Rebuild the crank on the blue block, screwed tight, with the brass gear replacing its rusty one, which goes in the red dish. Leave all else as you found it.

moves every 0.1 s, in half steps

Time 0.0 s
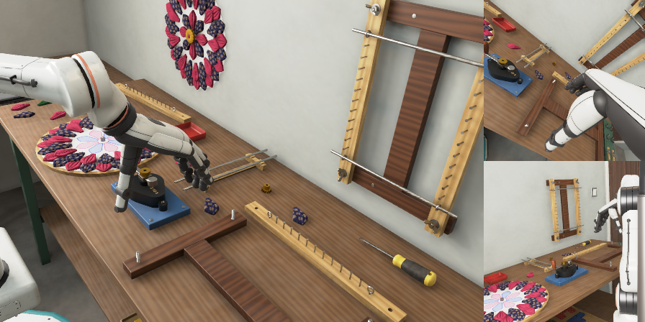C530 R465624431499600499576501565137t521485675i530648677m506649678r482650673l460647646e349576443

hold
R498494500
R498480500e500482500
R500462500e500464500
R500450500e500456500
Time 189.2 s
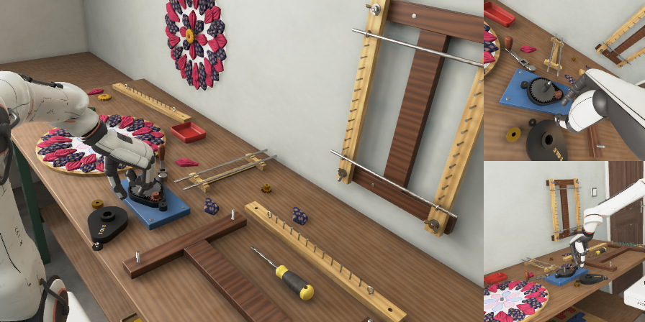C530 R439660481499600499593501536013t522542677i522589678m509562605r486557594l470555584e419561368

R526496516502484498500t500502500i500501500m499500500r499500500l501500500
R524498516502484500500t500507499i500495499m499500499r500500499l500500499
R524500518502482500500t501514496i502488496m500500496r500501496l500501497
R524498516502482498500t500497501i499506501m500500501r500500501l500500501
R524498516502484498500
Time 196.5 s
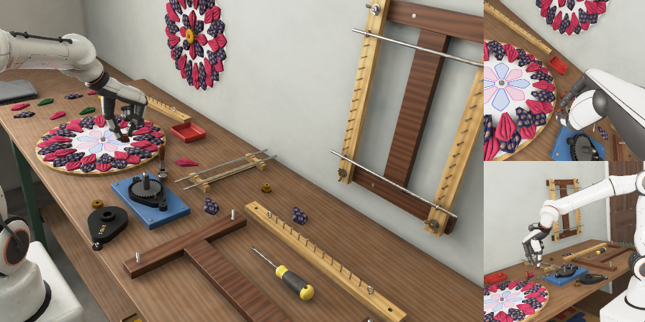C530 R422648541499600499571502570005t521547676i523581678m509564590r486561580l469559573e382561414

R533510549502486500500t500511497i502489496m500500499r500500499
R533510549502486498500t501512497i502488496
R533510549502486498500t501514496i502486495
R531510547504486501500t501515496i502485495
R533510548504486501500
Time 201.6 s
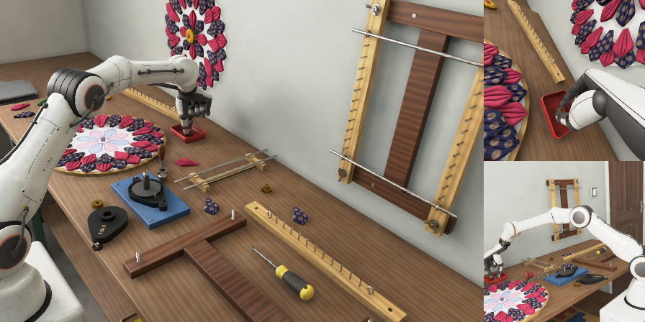C530 R461673602500600499518501598005t521546677i523581679m509564590r485561580l469559573e414593477

Rt500499500
Rt500498500i500502500
Rt500498500i499503500
Rt500495500i499507500m500499502r500499502l500499502
Ri499508499m500501505r500496505l502496504
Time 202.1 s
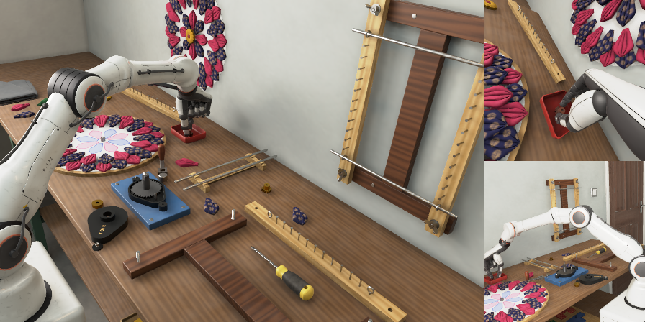C530 R461673602500600499518501598011t521543677i522585679m509564590r486561580l468559572e414593477

Rt500498500m500500507r500497509l501499506
Rt500501500m500496508r500499506l502497506
Rm499498509r500500503l501499507
Rm499500507r500500503l501499506
R501496496m499501505
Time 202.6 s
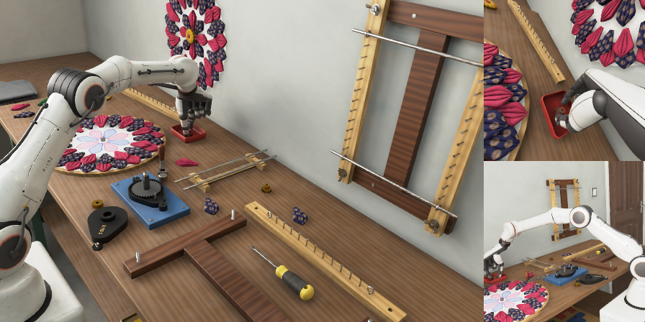C530 R461673602500600499518501598014t521542677i522592678m509562602r486558589l470555583e414593477

R499482496m500500503r500500503
R498464498r500500503
R500452498
R500454498r500500502
R500470498
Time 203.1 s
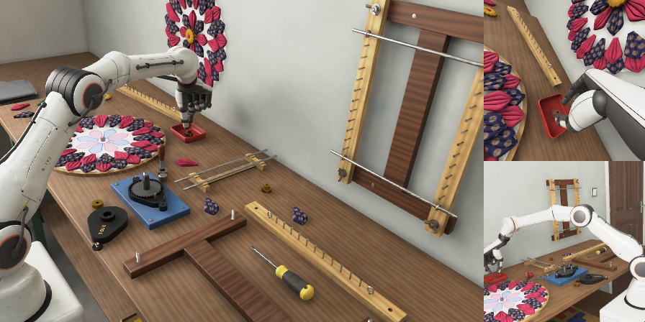C530 R461666602500600500518500598014t521542677i522592678m509561605r486558593l470555584e413592476

hold
hold
hold
hold
B500497500
Rm499500500 B499488500
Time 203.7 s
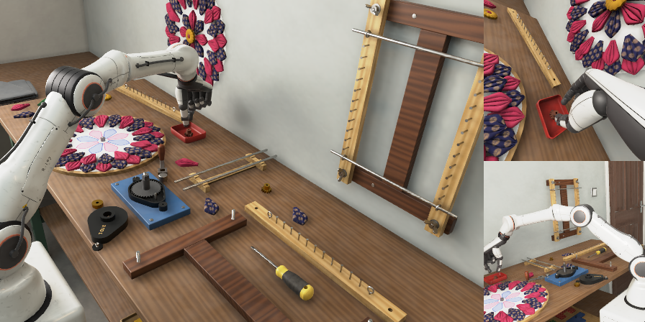C530 R461664602500600499518501598014t521542677i522592678m509561605r486557594l470555584e413592476

B499475500
B498462500
Ri500499500 B498451500
B498444499
B497440499
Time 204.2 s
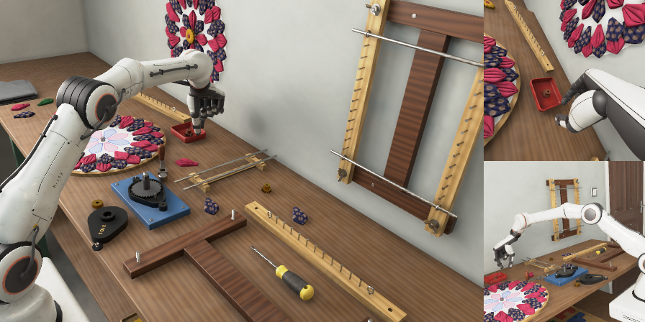C530 R475663584500600499518501598014t521542677i522591678m508561605r486557594l470555584e427592459

Ri501500500 B497438500
Rm499500501 B497439500
B498442499
B498450499
Rm499501500 B498459500
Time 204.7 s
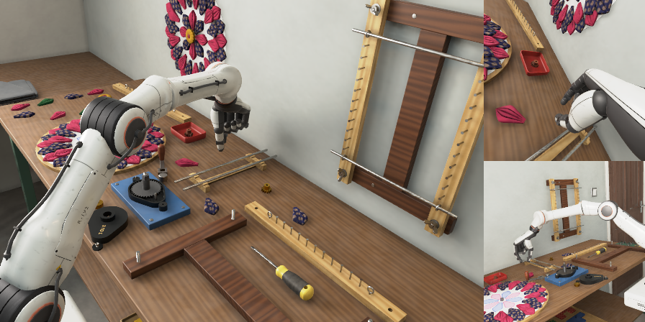C530 R495663559500600500518500598014t521542677i523591678m507561606r486557594l470555584e447592434

B498470500
Rm499500500 B499482500
Ri501500500
hold
Ri501500500m499500500
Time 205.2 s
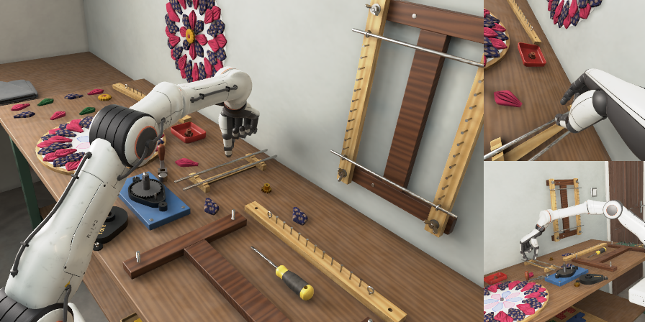C530 R500664552500600500518500598014t521542677i525591678m507562606r486557594l470555584e452592427

Ri501500500
Ri501500500
hold
Rm499500500
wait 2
R515496480t500499500i500501500
